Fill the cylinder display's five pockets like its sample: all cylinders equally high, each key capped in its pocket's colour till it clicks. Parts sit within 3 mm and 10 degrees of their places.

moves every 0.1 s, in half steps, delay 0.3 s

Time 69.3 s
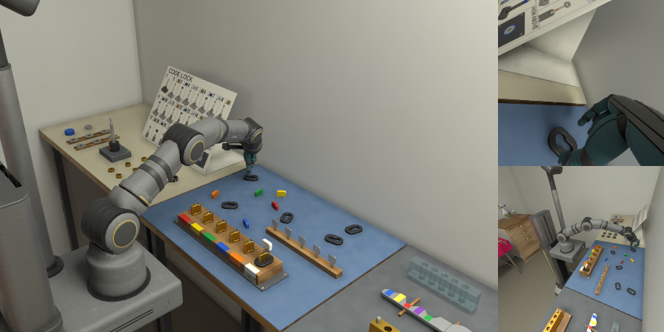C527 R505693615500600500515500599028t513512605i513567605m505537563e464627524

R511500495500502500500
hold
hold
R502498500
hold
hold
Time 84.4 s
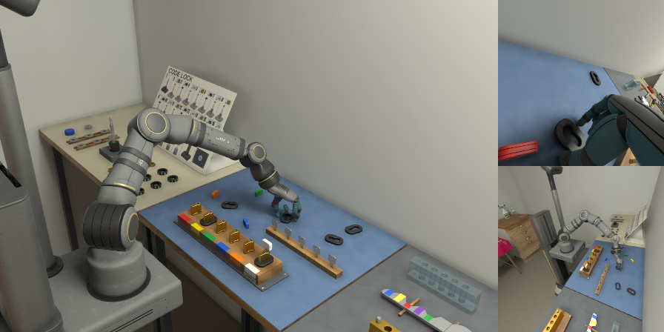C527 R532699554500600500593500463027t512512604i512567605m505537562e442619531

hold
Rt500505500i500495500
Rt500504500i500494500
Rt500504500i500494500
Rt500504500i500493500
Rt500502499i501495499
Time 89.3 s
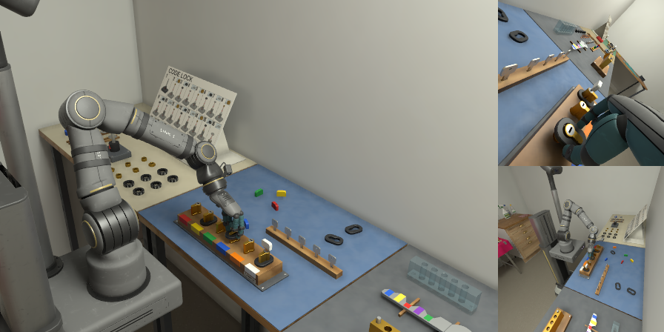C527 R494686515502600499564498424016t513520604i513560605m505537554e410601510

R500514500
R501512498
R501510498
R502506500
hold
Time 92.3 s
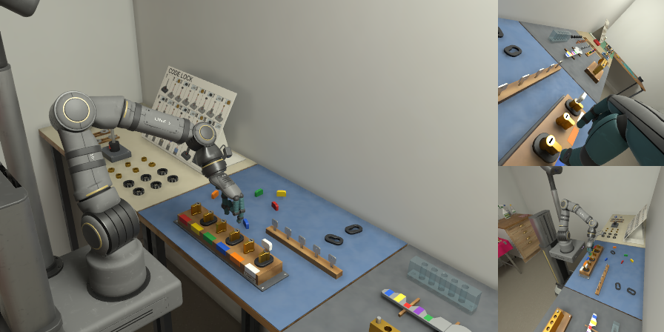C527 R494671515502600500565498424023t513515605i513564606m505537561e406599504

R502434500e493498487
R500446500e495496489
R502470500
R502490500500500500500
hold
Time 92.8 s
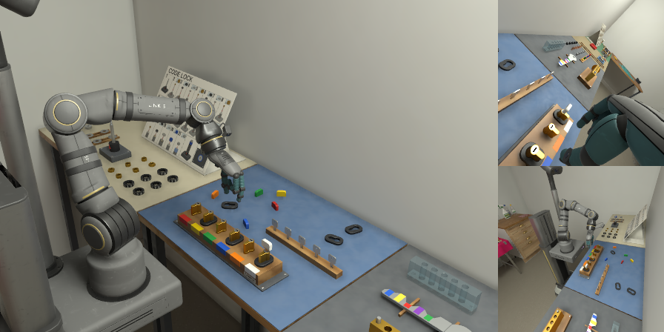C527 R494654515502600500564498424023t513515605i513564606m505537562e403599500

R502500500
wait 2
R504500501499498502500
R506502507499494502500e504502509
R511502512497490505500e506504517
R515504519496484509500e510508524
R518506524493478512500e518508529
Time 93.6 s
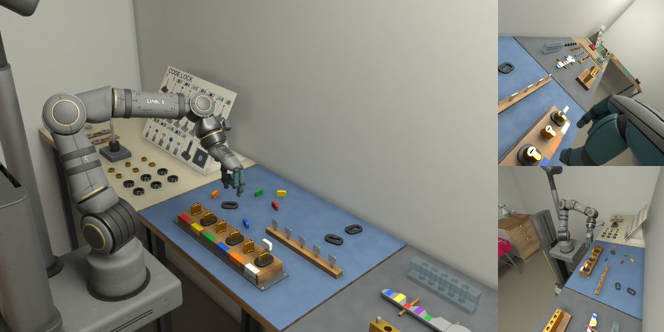C527 R494653515502600500565498424023t513515605i513564606m505537562e403598500

R523510527491472515500e521508534
R529514532490468519500e526508539
R534520535491462521500e536510543
R538528538490458525500e542514545
R544534536490454527500e551514545
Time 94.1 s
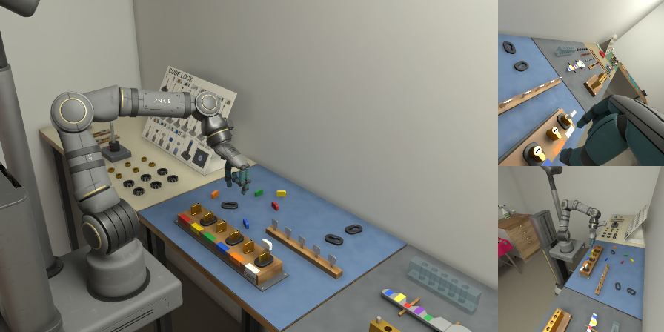C527 R497654519495600495575500434023t513515605i513564606m505537562e406600506

R551542537491450529500e560516543
R556548535495446530500e569516538
R560556532498444532500e576518532
R563560527500440533500e584518524
R566564525506438532500e590518514
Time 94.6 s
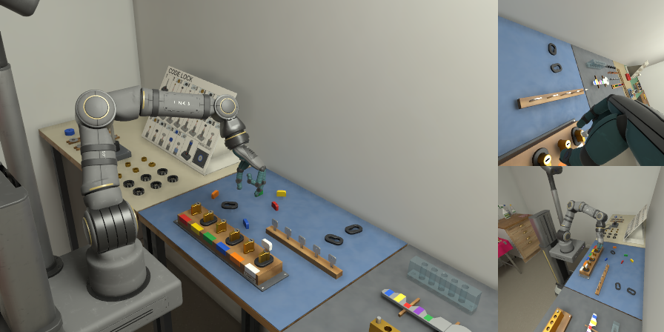C527 R506662528477595480593515465023t513515605i513564606m505537562e420604518

R569564520511438528500e594518505
R572562515517440525500
R573558512519440520500
R576552508524442514500
R577544503529444509500
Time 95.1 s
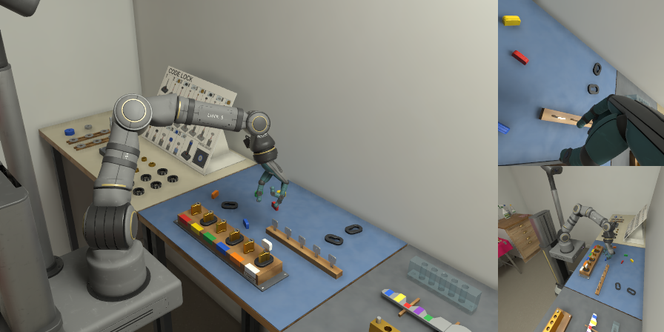C527 R521676533466589469592539511023t513515605i513564606m505537562e441609522

R578532499533450502500
R577522493534454496500
R576510489534460489500e566512444
R575502485531464484500e560510442
R572492482530470480500e551508442
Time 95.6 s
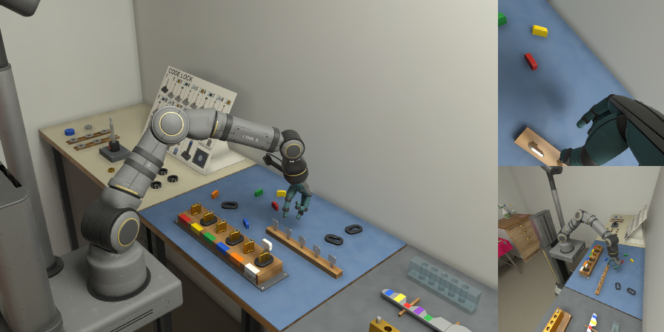C527 R536686535470591472575541553023t513515605i513564606m505537562e458612516

R565486479528476479500e543508448
R558482477524482480500e533508452
R550482477520486481500e527508458
R541484481515490484500e520506466
R529486484511494487500
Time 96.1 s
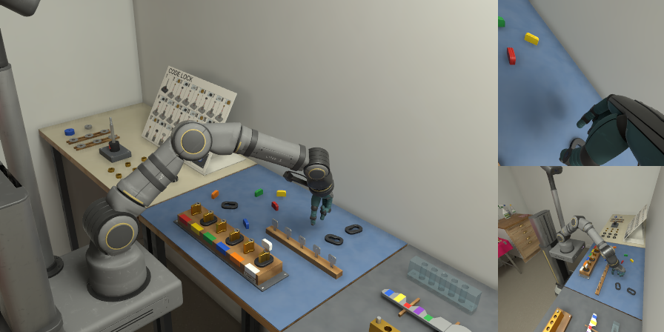C527 R554687532487599489560517578023t513515605i513564606m505537562e472615504

R518490491506496492500
R509494496
hold
hold
hold
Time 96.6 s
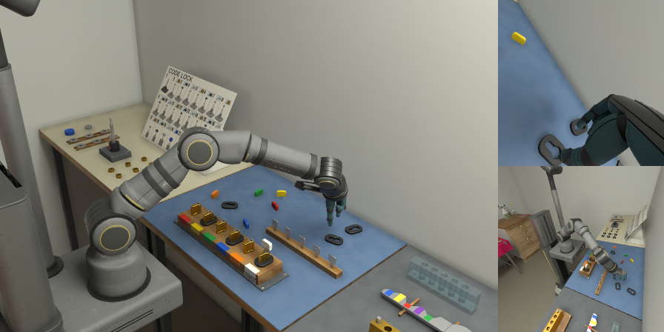C527 R563683529500600499554501584023t513515605i513564606m505537562e476616496

hold
hold
hold
R498498499
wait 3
R500512500
R500524500
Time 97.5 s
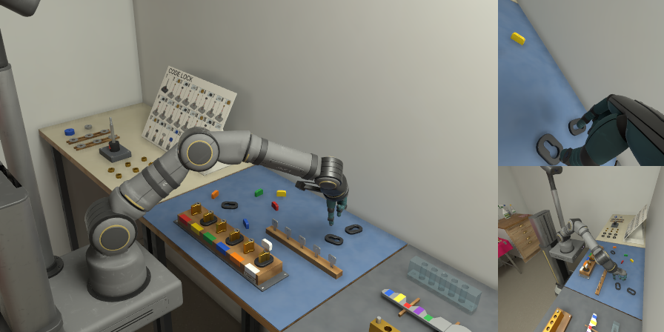C527 R563683528500600500554500584023t513515605i513564606m505537562e476616496

R500536500
R502540500
R500538500
R500534500
R500520500
hold
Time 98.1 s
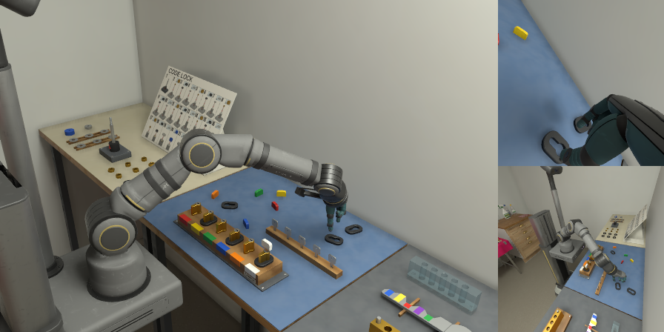C527 R563688528500600499554501584023t513515605i513564606m505537562e477618496

hold
hold
R500508498502502500500t500497500i500503500
R500518498502504500500
R500528498
R500530500
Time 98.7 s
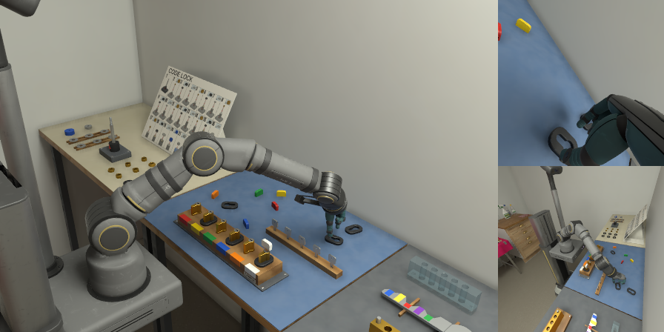C527 R563693528500600500554501584023t513515605i513564606m505537562e478619496

R500526500
R500518500
hold
hold
Rt500504500i500496500
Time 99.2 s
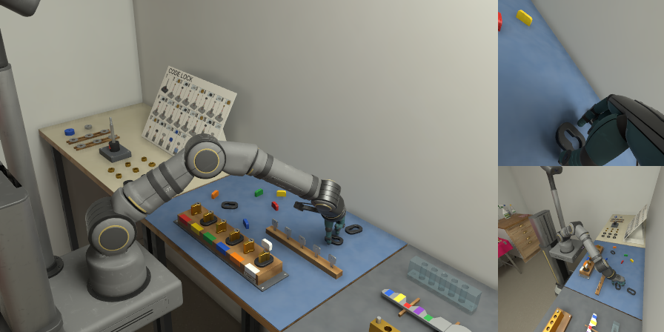C527 R563698528500600500555500583027t513512605i513566606m505537562e479621496

Rt500506500i500494500
hold
Rt500505500i500493500
Rt500505500i500493500
Rt500505500i500492500
Rt500505499i501492498
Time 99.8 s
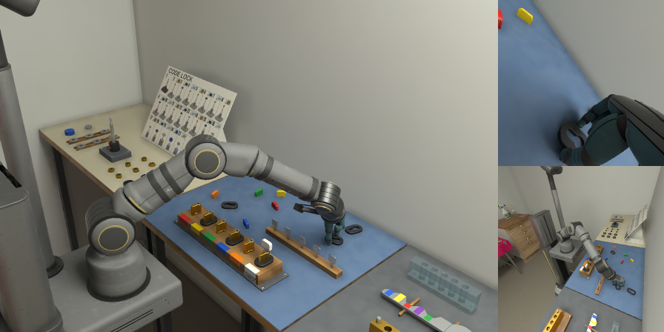C527 R563699528500600501556500583022t513516605i512563606m505537562e480621496

Rt501512497i502485496m500500498
Rt501520494i503479493m500500497
Rt501521494i503479493
R500500500t502522494i504478493m500500497
R500490500m500500497
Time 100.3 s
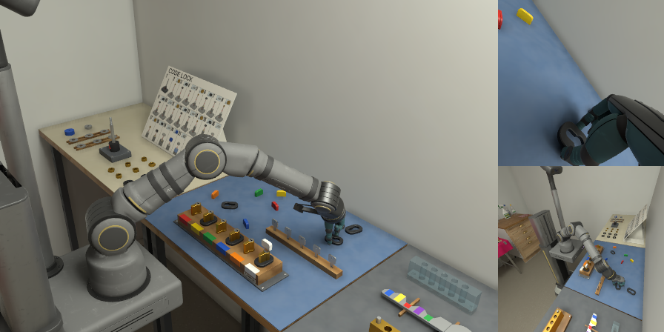C527 R563699528500600501556499583018t513517605i512559606m506537562e480621496

R498476500t501522494
R486460501500494500500m500500497
R470452505500488500500
R439450511500476500500
R412448518500466500500t504522494m500500498
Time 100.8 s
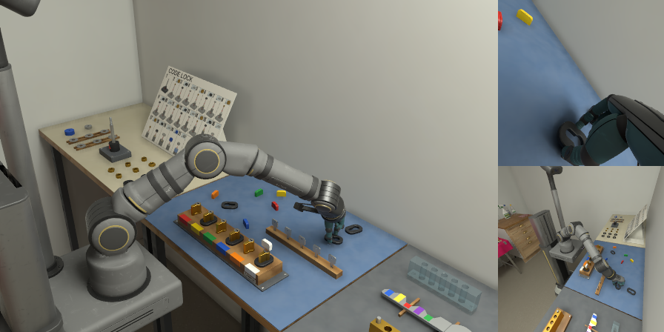C527 R563698528500600500556500583017t513518605i514559606m506537557e479620496

R386448523500456500500
R376450523498452500500
R368456525499450502500m500501499
R368462525499448502500
R369472527500448502500
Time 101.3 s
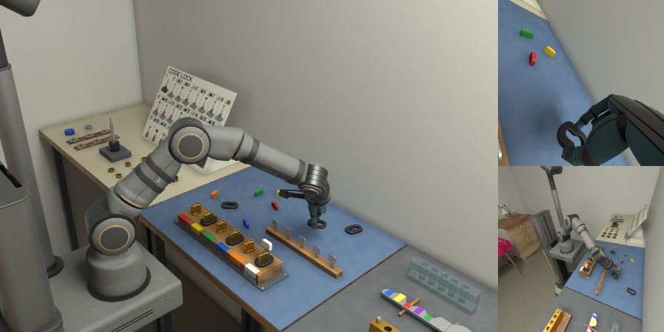C527 R548686531501600500538499593017t512518605i515559606m506537554e470609494

R368478525500448502500
R367484528500448502500
R369490527499448502500
R369494527499448502500
R369498527499448502500t504522494i501479493
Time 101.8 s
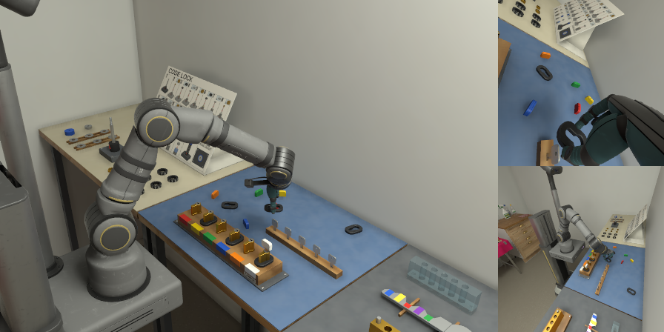C527 R518678537501600500499500600018t513518605i515559606m506538553e454597490

R368500525500448502500
R370504525500450502500
R384508523500454500500
R402512519500462500500
R431516513500472502500
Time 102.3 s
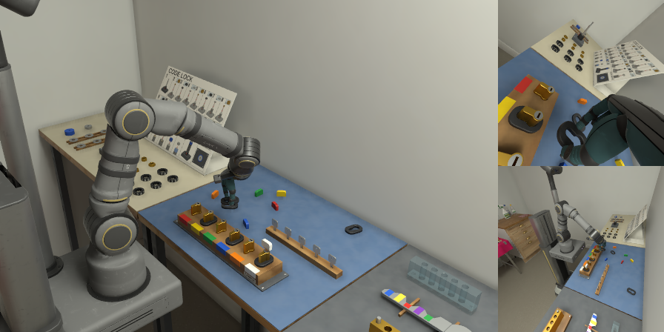C527 R487677543500600500459500591018t515518605i513558606m506538553e441592487

R455516509500482502500t500522493
R479512505
hold
hold
Rt499521494
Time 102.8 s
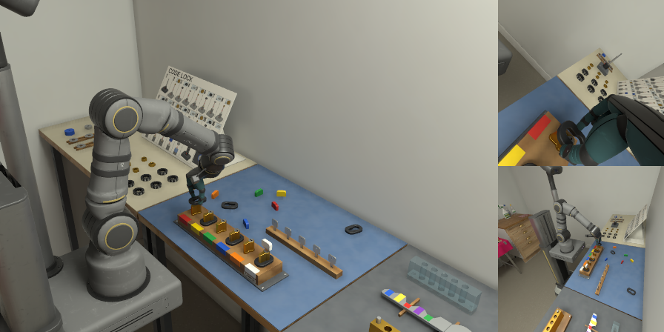C527 R466680547500600500436500577017t516518605i512558605m506538553e436591486

hold
hold
hold
hold
R504498499
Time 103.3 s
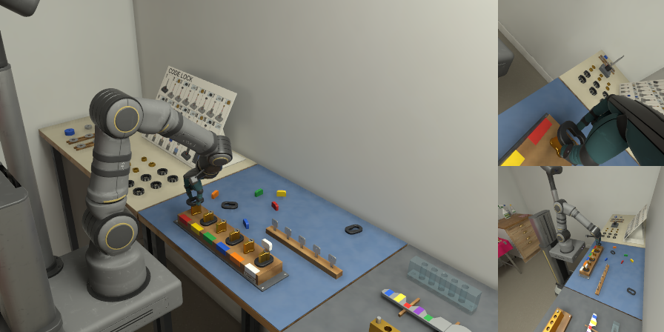C527 R465681548500600500435500576017t515518604i512559605m506538553e436591486

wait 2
R502500500
hold
Rt499521494
R500502500500496500500
R500506500504490501500
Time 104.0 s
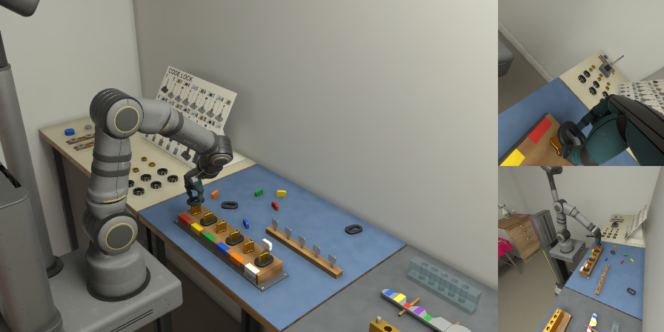C527 R466680548500600500435500576017t514518604i512559605m506538553e436591486

R500510500506488500500
R502510500
R502510500500496500500
R501506498
hold
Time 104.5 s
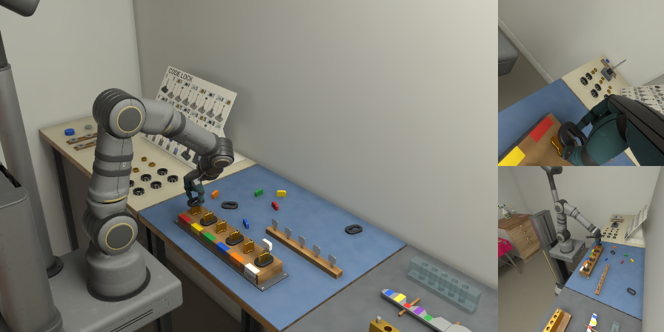C527 R466682548500600503431498572017t513518604i512559605m506538553e437592487

R500502500
hold
hold
R502502501
R502506501
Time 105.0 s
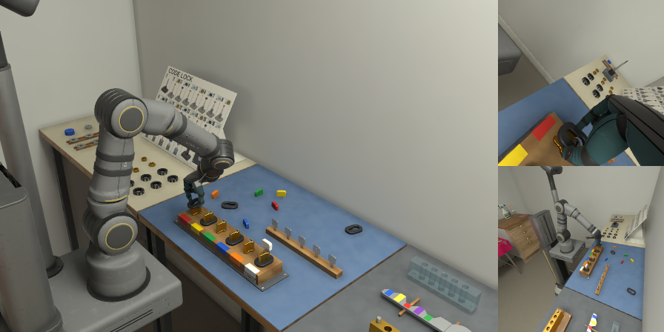C527 R465683547500600502430498571017t512518604i512559605m506538553e438592488

R502510501
R502512500
R502512500
R500512500
R500512500
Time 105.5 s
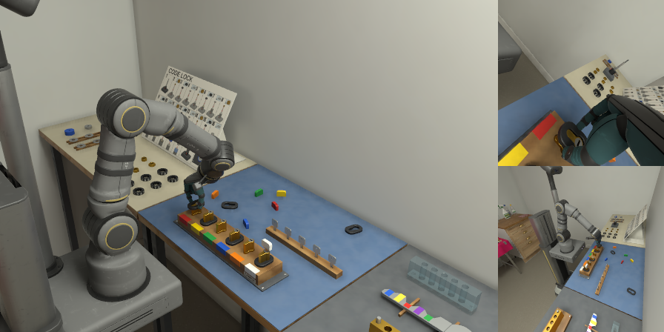C527 R466684548500600502430498571017t512518604i512559605m506538553e439592488

R500512500
R502512500
R502512500
R501512498
R500512498
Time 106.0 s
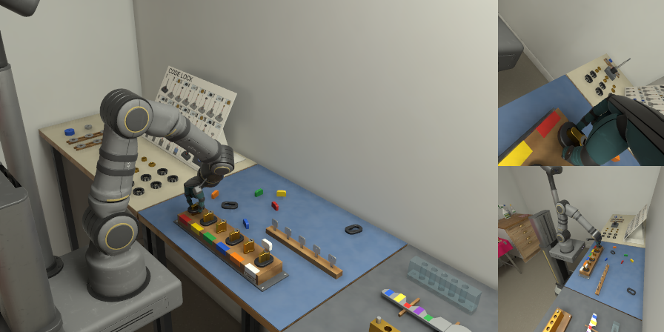C527 R466687548500600502430498572018t512518604i512559605m506538553e440593489

R500510500
hold
R502502500
hold
hold
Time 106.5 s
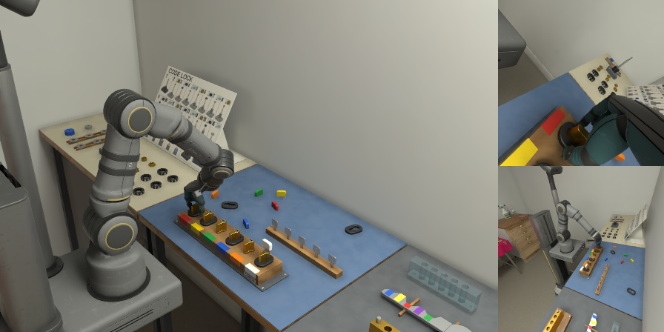C527 R465690548500600502430498571018t512518604i512559605m506538553e442593490

Rt501512497i502488497
Rt500501500i500499500
Rt500499500i500501500
Rt500498500i500501500
Rt500498500i500501500
Rt500497500i500502500
Rt500495500i500504500
Rt500494500
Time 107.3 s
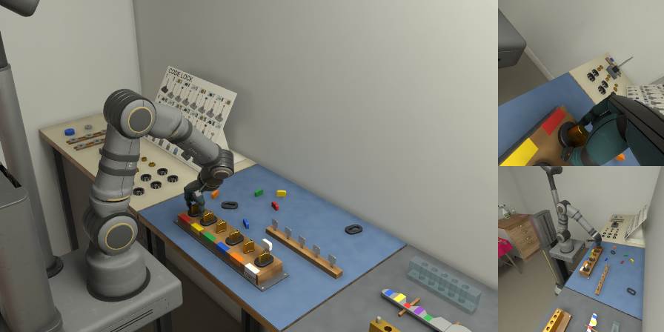C527 R466690548500600502430498571020t512517604i512561606m506538553e442593490

hold
Rt500495500i500502499
R502492500t501496500
R502472500t501496500i500500499
R505460505502504500500t501500500i500499500m500499502
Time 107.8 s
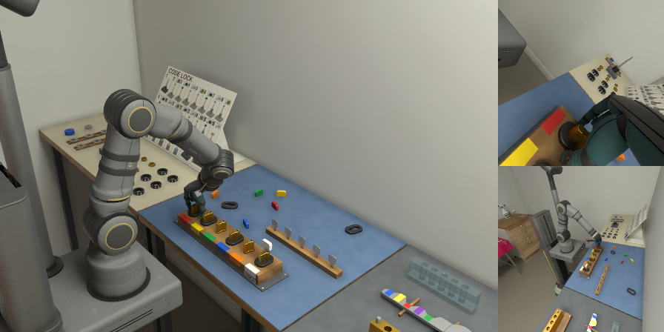C527 R466690548500600502430498571026t512513604i512565605m506538553e442593490

R513464511500512500500t500503501m500499505
R527482526500526500500t500504501m500499506
R549498547498546500500m500499506
R568512565498564500500t500502500m500500504
R581520576498578500500m500500503
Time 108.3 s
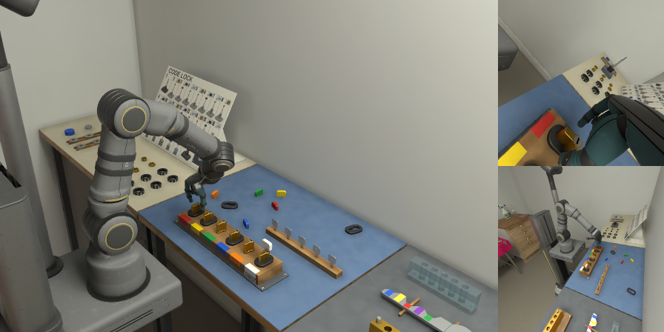C527 R467684549500600502433498575027t512511604i512565605m506537556e439592488

R584526578498580500500
R576530572500572500500
R560530557500558500500
R541528539500542500500e515516533
R526520522500526500500
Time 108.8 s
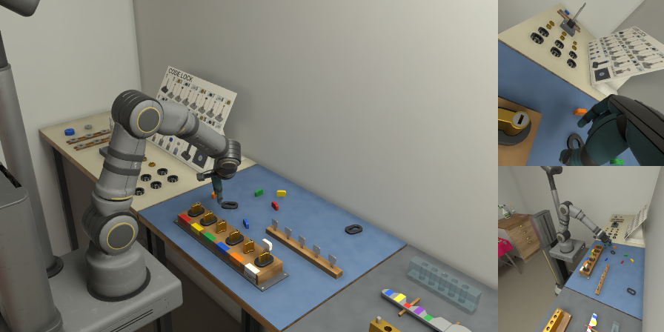C527 R484689566500600500485500599024t513514605i512565605m506536562e447596496

R513512511
hold
hold
hold
R500508498502502500500t500497500i501502501
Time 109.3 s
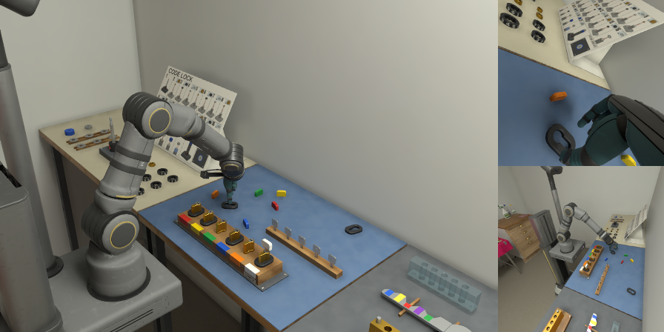C527 R490693571499600500505500600024t513514605i512565605m506536562e449598500

R500518498
R500528498500502500500
R502530500i500501500
R502524500
R502518500
hold
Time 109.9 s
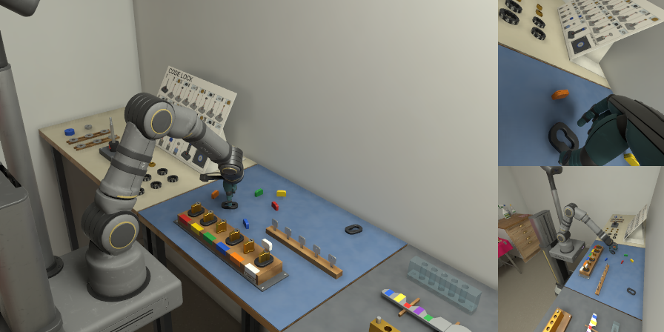C527 R490696571500600500506500600027t512512605i513567606m506536562e450599501

R500504500
hold
hold
Rt500505500i500495500
hold
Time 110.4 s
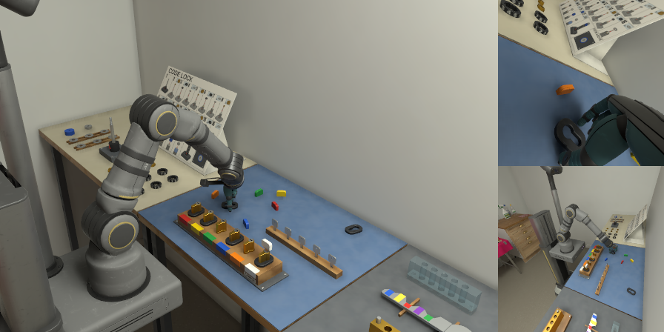C527 R490699571500600500507500600028t512511605i513567606m506536562e452600502

Rt500505500
Rt500505500i500494500
Rt500505500i500493500
Rt500505500
Rt500505499i500492499
Ri501493499
Rt501512497i502486496m500500498
Rt502519495i503479494m500500497
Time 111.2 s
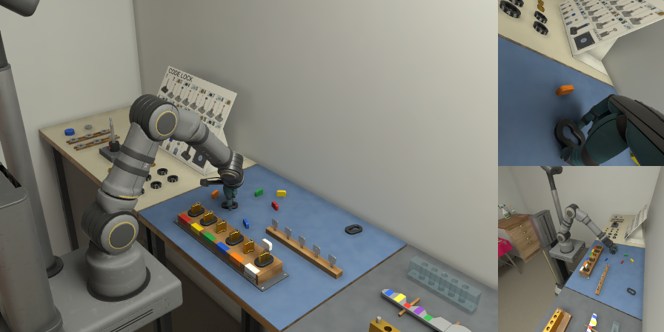C527 R490699571500600500507500600019t512517605i512562606m506536562e452600502

R501496498t502521494i503478493
R500484498m500500497
R501472496500506500500m500500497
R499462488500516500500
R498460476500536500500m500500497
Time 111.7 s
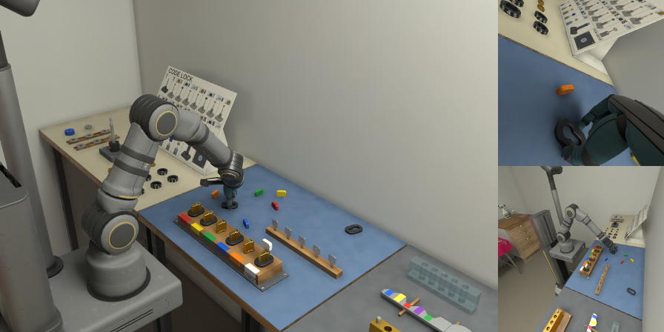C527 R490698571500600500506500600017t513519604i512559605m506536559e452600502

R496458460500560500500
R496464452500568500500
R496472458500558500500m500500498
R498480468500546500500
R498484476498540500500
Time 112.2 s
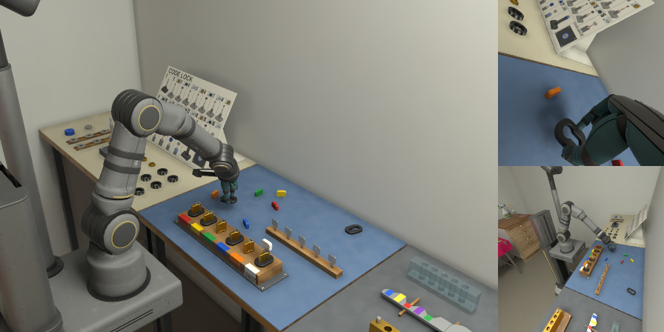C527 R489690566500600500533500595017t513519604i512559605m506536555e444595497

R498486476500538500500m500501499
R498486476500538500500
R498486474500538500500
R499486473500540500500
R501486471500542500500
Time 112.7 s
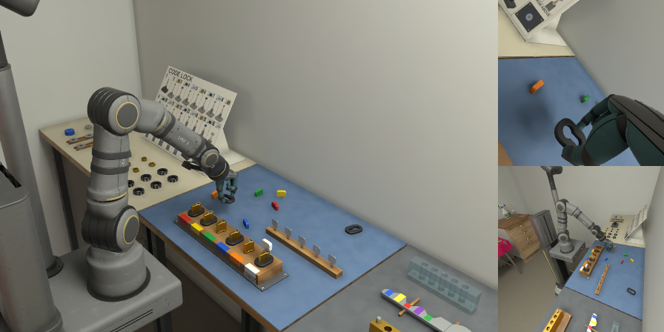C527 R488686559500600500564500577017t513519604i512559605m506537553e434592490

R501484471500544500500
R501482471500546500500
R498480459500564500500e505500470
R496476443500584500500
R494476434500600500500
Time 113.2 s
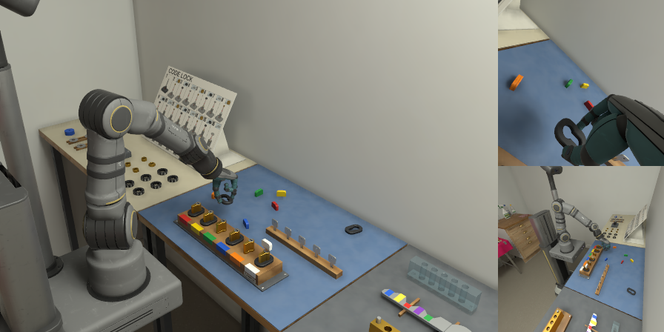C527 R488683552500600500585500553017t513519604i512559605m506537553e432591483

R494480429500606500500
R493490430498606500500
R491498430498606500500
R492506436498596500500
R492512444500582502500
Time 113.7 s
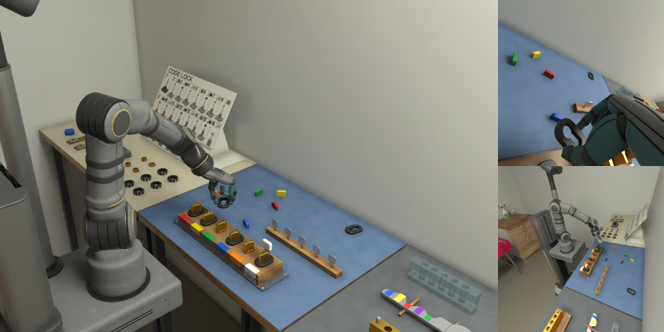C527 R486678539500600501599500486017t513519604i512559605m506537553e432590478

R496514460500560502500
R498514474498540500500
R499508488498520500500t501520494
R500504494
hold
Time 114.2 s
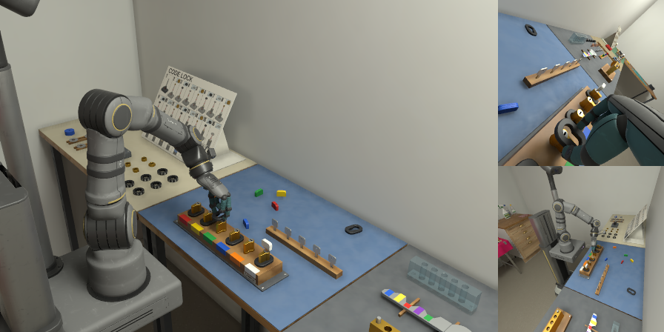C527 R485680526500600501570500429017t513519604i512559605m506537553e431591485

hold
hold
hold
R502504501498500499500
R502508501497498497500
R502510501
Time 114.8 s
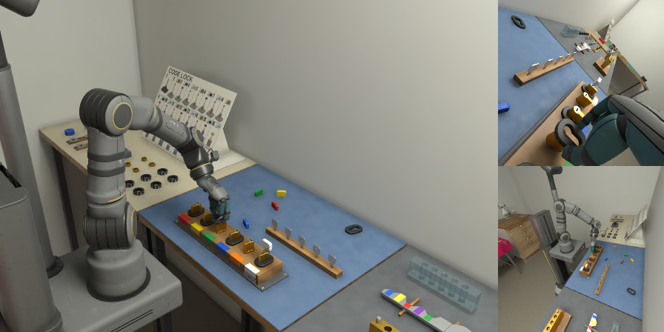C527 R485680525500600500566500425017t513519604i512559605m506537553e431591487

R502510500
R502508500
hold
hold
R500500500
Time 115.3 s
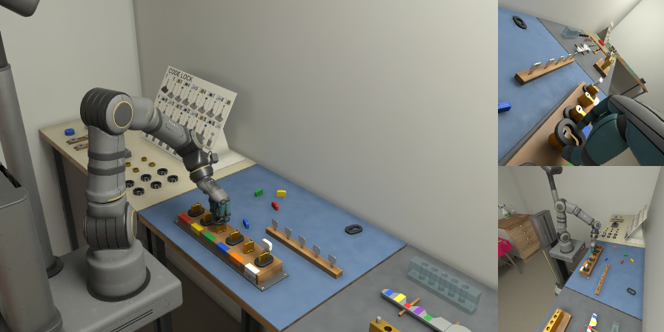C527 R485682525502600499567498425017t513519604i512559605m506537553e431591489

hold
R502502501
R504506501
R504508499
R502510500
